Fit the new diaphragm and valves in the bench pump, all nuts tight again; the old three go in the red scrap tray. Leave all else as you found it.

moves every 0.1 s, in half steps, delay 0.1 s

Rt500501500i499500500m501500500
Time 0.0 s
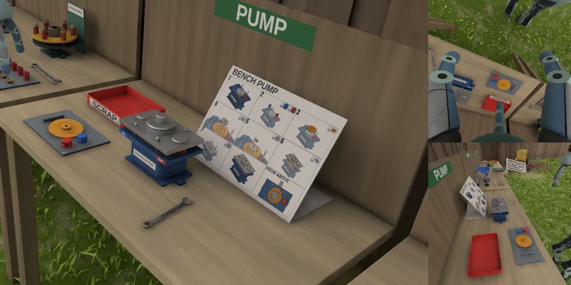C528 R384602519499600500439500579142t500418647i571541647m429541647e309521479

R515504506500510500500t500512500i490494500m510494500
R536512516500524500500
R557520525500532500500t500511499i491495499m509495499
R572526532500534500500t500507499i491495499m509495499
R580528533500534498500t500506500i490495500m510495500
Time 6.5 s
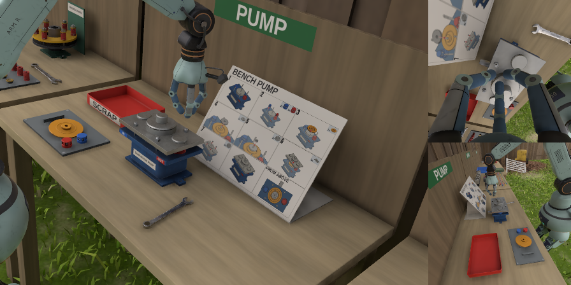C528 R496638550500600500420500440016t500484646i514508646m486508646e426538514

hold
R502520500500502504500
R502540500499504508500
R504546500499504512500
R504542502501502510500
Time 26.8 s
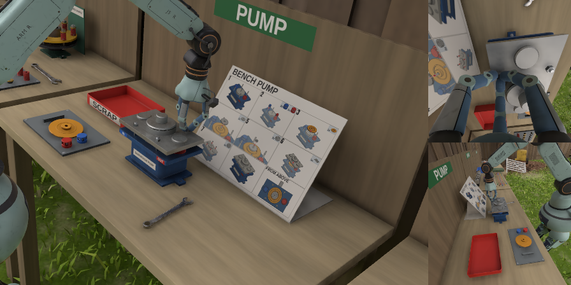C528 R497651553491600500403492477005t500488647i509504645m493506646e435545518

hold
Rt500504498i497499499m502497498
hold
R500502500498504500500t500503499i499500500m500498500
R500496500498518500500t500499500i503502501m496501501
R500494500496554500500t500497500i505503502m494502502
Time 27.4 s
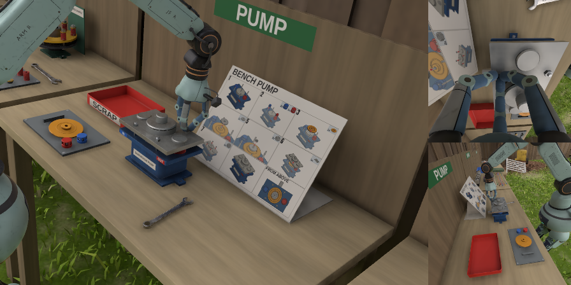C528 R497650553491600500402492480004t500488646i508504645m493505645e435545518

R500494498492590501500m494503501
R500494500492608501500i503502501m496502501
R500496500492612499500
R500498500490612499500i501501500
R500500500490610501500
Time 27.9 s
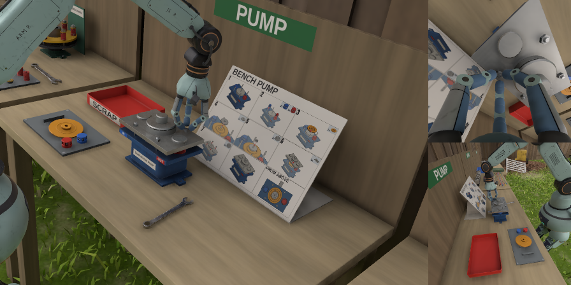C528 R497649552492600500423493563014t500485646i513507647m487507646e434544518

R500500500492610501500
R500500500492612501500
R500500500492612501500
R500500500490612501500
R500500500490612501500
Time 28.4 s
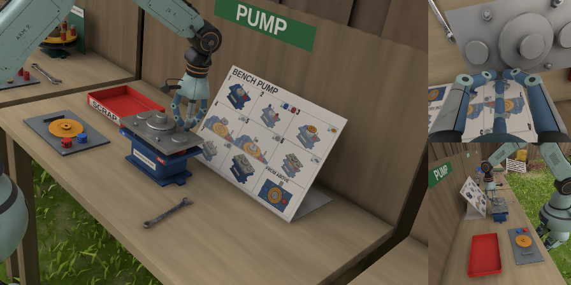C528 R497649552491600500515501599014t500485646i513508647m487508647e434544518

R500500500492612499500
R500500500492612499500
R500500500492610501500
R500500500492612501500
R500500500490612501500
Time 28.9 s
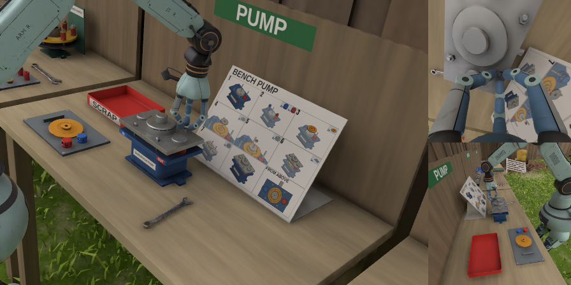C528 R497649552491600500593508536014t500485646i513508647m487508647e434544518

R500500500490610501500
R500502500492610499500
R500500500492610499500
R500500500492610501500
R500502500492612501500
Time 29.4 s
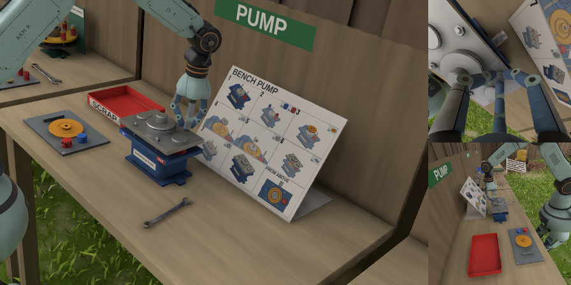C528 R497649552491600500571506429014t500485646i513508647m487508647e434544518

R500504500490610501500
R500504500490612499500
R500506500492606499500
R498508500494582501500
R498510500496552500500
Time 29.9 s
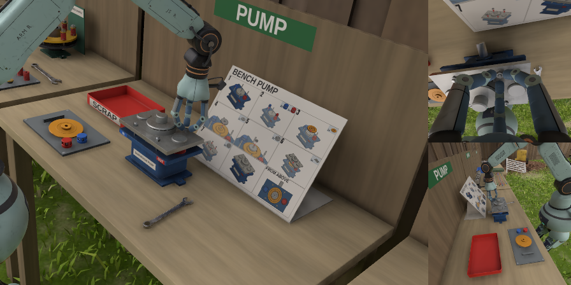C528 R497650552491600500489499401014t500485646i513508647m487508647e435545518

R500508500498526500500
hold
Rm498499500
hold
Rt500505500i496498500m502497500
R498504502500490500500m502497501
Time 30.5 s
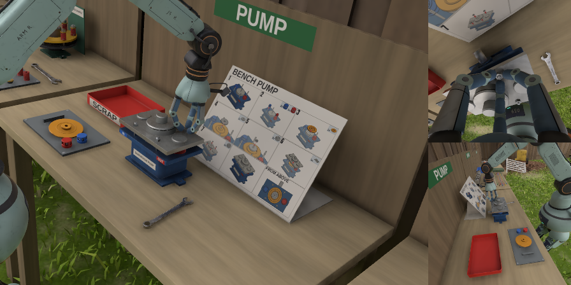C528 R497651552491600500473498404011t500486647i512507647m489507646e435545518

R498504502502482500500t500501500i495498500m502497501
R500502500502474500500t500499499i500500499
R498504498502460500500t500504498i495496497m504498497
R498504500506430499500t500507497i494495496m506498496
R500502500508404499500t500507498
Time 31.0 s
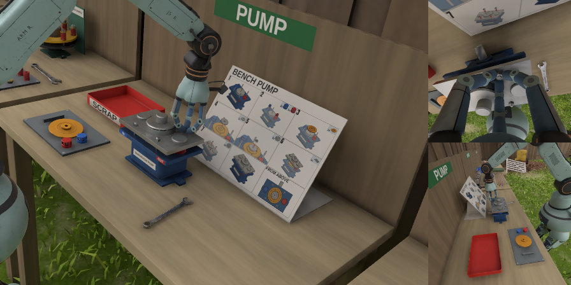C528 R497651552491600500515502401009t500487646i511508647m490506646e435545518

R500502500508390499500
R500502500510386499500t500505498
R500502500510388501500i495494497
R500502500508386501500
R500502500508386499500
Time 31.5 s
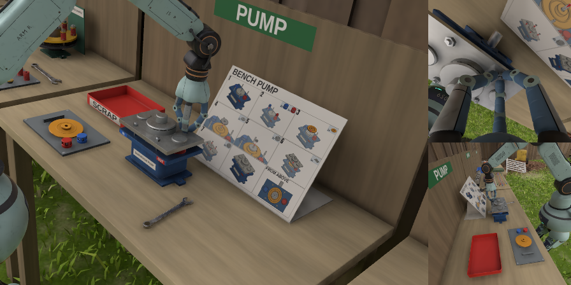C528 R497651552491600500589508455009t500488647i511507647m490506646e435545518

R498502500508388499500
R498502500508386501500
R498502502508386501500
R498502502510386501500
R498500500510388501500
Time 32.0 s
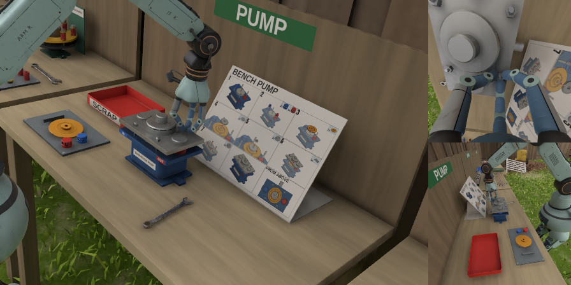C528 R497651552491600500577506563009t500488646i511507647m490507646e435545518

R498502500508388501500
R498502500508388499500
R498502500508386499500
R498502500508386501500
R498502500508388501500
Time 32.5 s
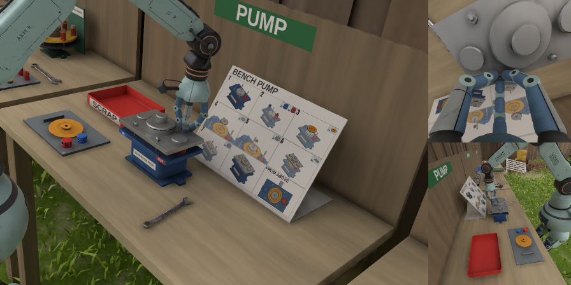C528 R497651552491600500484499599009t500488646i511507646m489507646e435545518

R498502500510388501500
R496502500510386501500
R498504498508388499500
R498504500508386499500
R498502500508388499500
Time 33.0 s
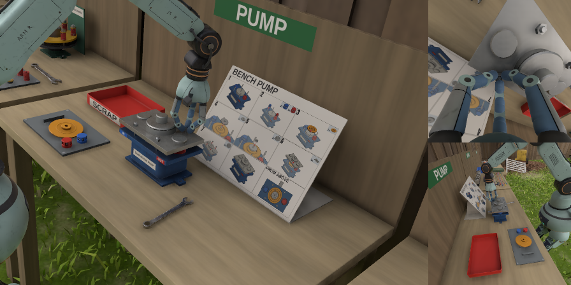C528 R497651553491600500411492546009t500487647i510506646m489506646e435545518

R498502498508388499500i496496498m507498497
R498502498508396501500
R498502500506434501500
R498502498502474500500
hold
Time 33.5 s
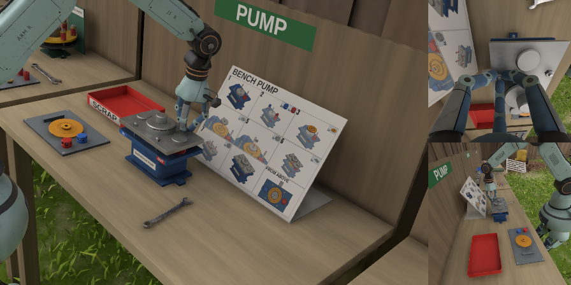C528 R497651553492600500403492476009t500487647i511506646m490506646e435545518

hold
R500496500500506500500t500504498i497498498m504499498
R500492500498520500500t500501499i499499499m501500499
R500492498496556500500t500499500i501501500m498501500
R500494500492592501500t500497501i503502501m496501501
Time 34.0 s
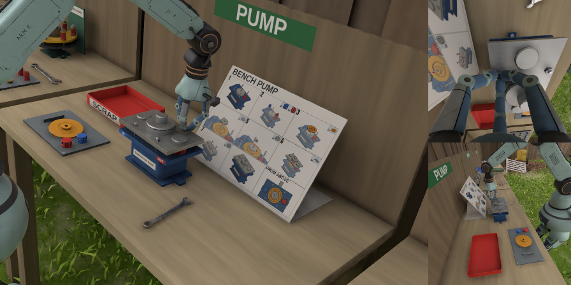C528 R497650552492600500400492497007t500487646i510505646m492506645e434544518

R500494500492606501500t500497501i503502501
R500496500492610501500t500498500
R500498500492612501500i501501500m498501501
R502500500490612501500
R502500500490612501500
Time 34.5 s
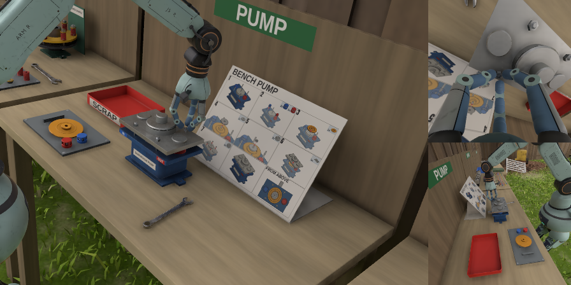C528 R497649552491600500454496589014t500484647i513507647m488507646e434544518

R500500500492612499500
R500500500492612499500
R498500500490612501500m499500500
R500500500490612501500
R500500500492612501500
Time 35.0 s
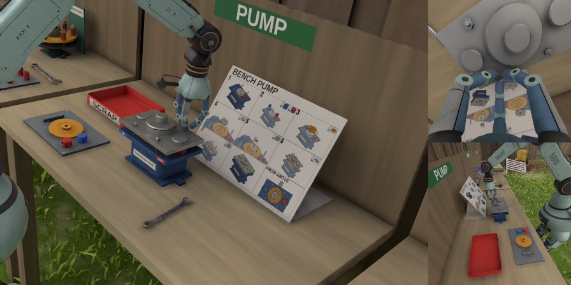C528 R497649552491600500546504589015t500484647i513507647m487508646e434544518

R500500500492610501500
R500500500492612501500
R500500500492610499500
R500500500490610499500
R500500500490612501500
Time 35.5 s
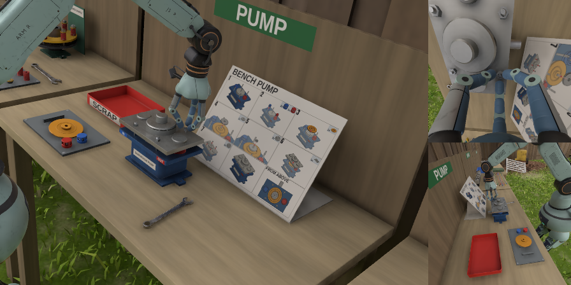C528 R497649552491600500599509495015t500484647i513507647m487508646e434544518

R500500500492612501500
R500500500492610499500
R500500500492612499500
R500502500492610501500
R500504500492612501500
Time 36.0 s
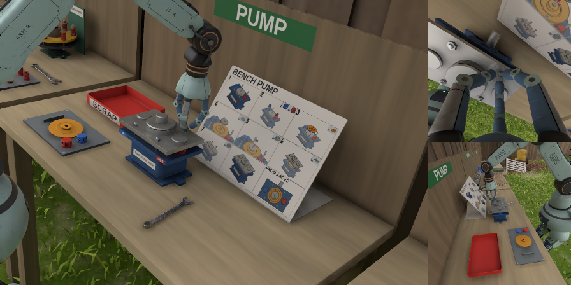C528 R497649552491600500546504411015t500484647i513507647m487508646e434544518

R500504500490612501500
R500504500490608501500
R500508500494582499500
R498512500496552498500
R498508500498524500500
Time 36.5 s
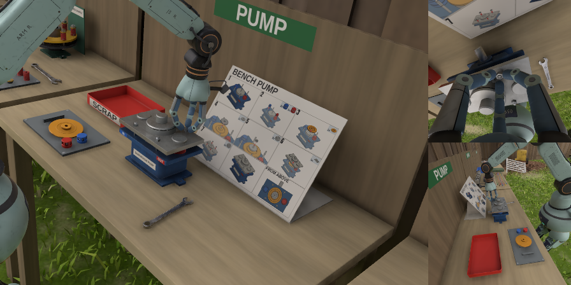C528 R497651552492600500476498403014t500484647i513507647m487508646e435545518

hold
hold
R500504500500492500500t500505500i496498500m502497501
R500504500502484500500
R500504500502474500500t500505500i496498500m503498501
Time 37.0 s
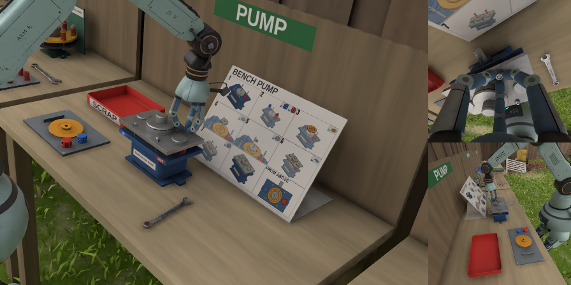C528 R497651552491600500478498403011t500486647i512507647m489507647e435545518

R498502500502460500500t500502499i499499499m501500499
R498502500506430499500t500505497i495496497m505497497
R498502500508402499500t500506497i494495496m506497496
R500502500508390499500i493495496
R500500500508390501500t500505498i494495497
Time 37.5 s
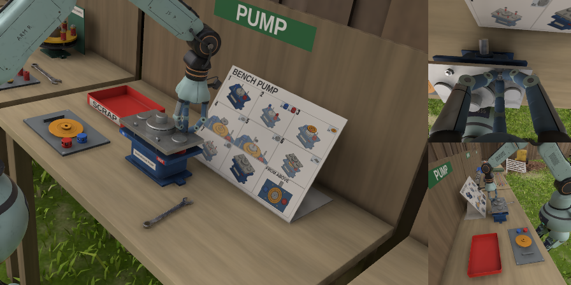C528 R497651552492600500546504411009t500488647i511507647m490506646e435545518

R500500500508388501500
R500502500510388501500
R498502500510388501500
R498500500510386499500
R498500500508386499500
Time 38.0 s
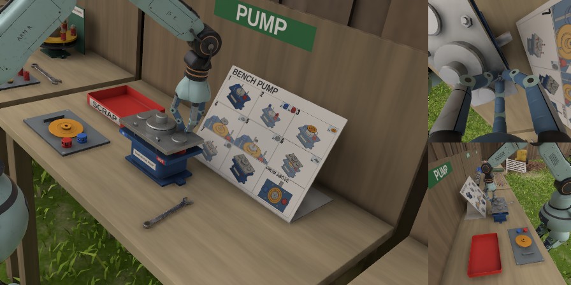C528 R497651552491600500600509496009t500488647i511507647m490507646e435545518

R498500500508390499500
R498502500508388501500
R498500500508390501500
R498500500508388501500
R498500500510388499500
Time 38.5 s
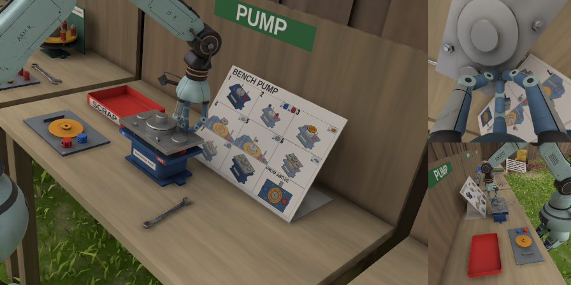C528 R497651552491600500554505584009t500488646i511508647m489507646e435545518

R498500500510388499500
R498500500508388501500
R498502500508388501500
R498502500508390499500
R498500500508388499500
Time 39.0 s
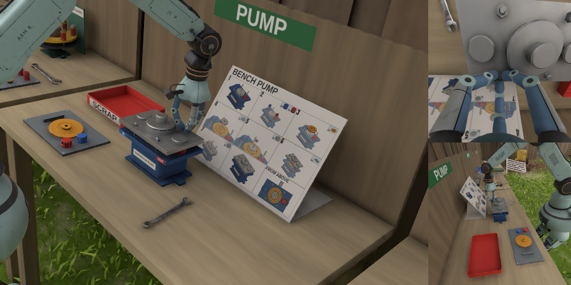C528 R497651552491600500446495584009t500487647i509507647m488506646e435545518

R498502500508386499500
R498502500508388499500m507499497
R498500500508388501500
R498500500510388501500
R498500500508398499500
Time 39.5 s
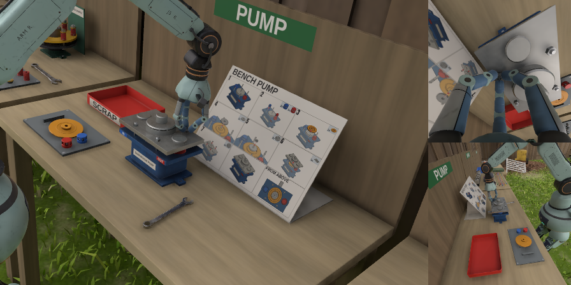C528 R497651553491600500401491505009t500487647i510506647m489506646e435545518

R498498498506434499500
R500494500502476500500
R500490500500496500500
R500486500m504498499
R500484500i497498498m501497499
